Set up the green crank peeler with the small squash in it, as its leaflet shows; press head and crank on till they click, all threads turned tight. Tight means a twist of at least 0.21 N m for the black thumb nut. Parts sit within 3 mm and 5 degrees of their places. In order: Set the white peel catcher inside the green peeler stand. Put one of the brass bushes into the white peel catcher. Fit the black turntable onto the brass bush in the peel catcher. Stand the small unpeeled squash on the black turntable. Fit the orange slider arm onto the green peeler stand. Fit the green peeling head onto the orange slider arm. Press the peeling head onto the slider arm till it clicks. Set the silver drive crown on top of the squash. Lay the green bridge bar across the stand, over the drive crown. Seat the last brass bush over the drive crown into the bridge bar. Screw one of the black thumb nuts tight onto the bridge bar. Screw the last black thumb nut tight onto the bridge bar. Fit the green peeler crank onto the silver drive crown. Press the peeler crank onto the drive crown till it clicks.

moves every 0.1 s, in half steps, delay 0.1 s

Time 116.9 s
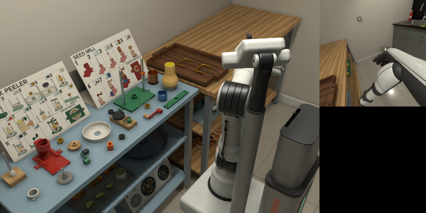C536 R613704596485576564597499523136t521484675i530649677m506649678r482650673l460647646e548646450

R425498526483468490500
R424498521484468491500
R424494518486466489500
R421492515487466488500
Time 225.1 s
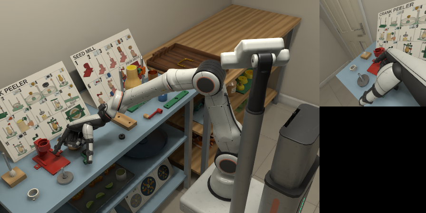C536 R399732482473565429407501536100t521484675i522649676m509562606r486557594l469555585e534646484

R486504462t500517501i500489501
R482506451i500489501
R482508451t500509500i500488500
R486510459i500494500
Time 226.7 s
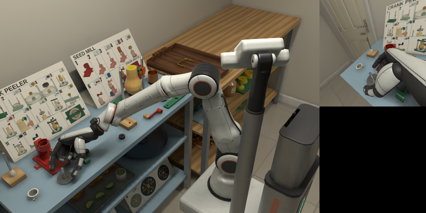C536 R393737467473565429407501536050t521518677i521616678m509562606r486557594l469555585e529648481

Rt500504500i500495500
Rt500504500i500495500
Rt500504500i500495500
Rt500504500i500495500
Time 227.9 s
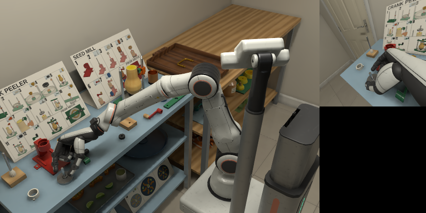C536 R393737467473565429407501536026t521533677i522599678m509562606r486557594l469555585e529648481

Rt500504500i500494500
Rt500505500i500494500
Rt500505500i501493500
Rt500505500i501493500
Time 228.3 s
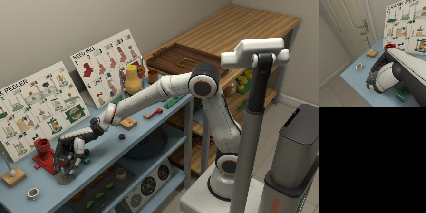C536 R393737467473565429407501536018t521538677i521592678m509562606r486557594l469555585e529648481

Rt500505500i501493500
Rt500505500i501494500
Rt499505500i500494500
Rt499505500i500494500
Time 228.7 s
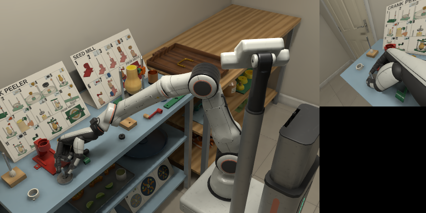C536 R393737467473565429407501536008t522544677i523584679m509562606r486557594l469555585e529648481

Rt500505500i500493500
Rt500505500
Rt500505500i500499499
Rt500504499i501494498m500500499
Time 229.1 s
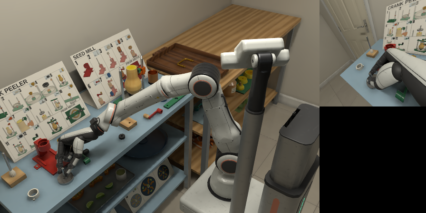C536 R393737467473565429407501536000t521549677i523578679m509562606r486557594l469555585e529648481

Rt501508497i502490496m500500496r500501497l501501497
Rt502511496i503484495m500499495r500500496l501501496
Rt501512496m500500495r500500496
Rt501513496m500500495r500500496l501501496
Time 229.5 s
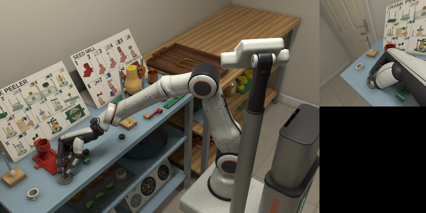C536 R393737467473565429407501536000t521550677i524576678m509562602r486557592l470556582e529648481

Rm500500496r500500496
Rm500500496r500501496l501501497
Rm500500496r500501496l500501497
Rt502512496m500500496r500501496l500501497
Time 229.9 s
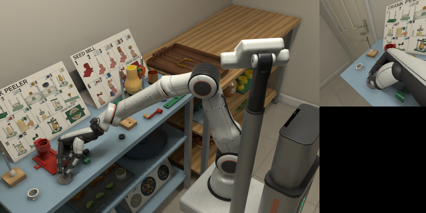C536 R393737467473565429407501536000t521551676i524576679m509562597r486557587l470557578e529648481

R503496502m500500496r500501496l500501497
Rm500500496r500501496l500501497
R503496502
Rm500501497r499502498l500501498
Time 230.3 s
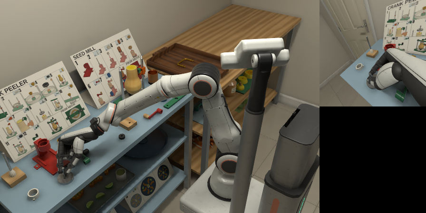C536 R393736468473565429407501536000t521550676i524575679m509562592r486558582l470558574e529647481

hold
hold
R504484501t502513496m500501500r500502499
R505472504
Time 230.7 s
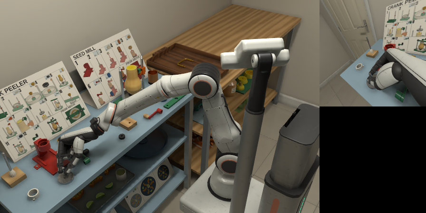C536 R393736468473565429407501536000t521550676i524575679m509563589r486560580l469559572e530647481

R511462518500506500500
R519458534501512498500
R532452554502518501500
R541452569500524500500
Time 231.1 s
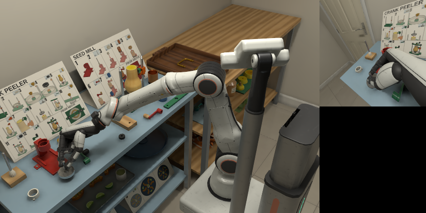C536 R395729472470565430409501541000t521550676i524575679m509564589r486561580l469559572e535646480

R548450579500530500500
R547450581501530498500
R547450581501530498500
R545452579501530498500
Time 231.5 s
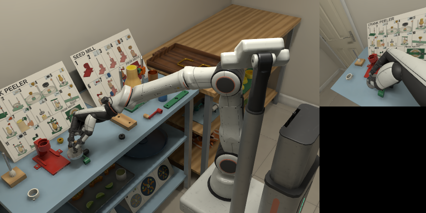C536 R404718491454565440421500561000t521550676i524575679m509564589r486561580l469559572e553642476

R544452578501528498500
R543454575501528498500t503513497i501488496
R540458573501526498500
R537458568502524501500
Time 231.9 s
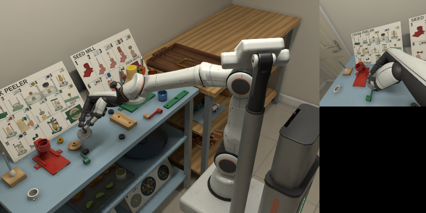C536 R412709506443565450434501575000t521550676i524576679m509564589r486561580l469559572e562642472

R535460564503524500500
R536462562501524498500
R533462562501524498500
R533460562501524498500
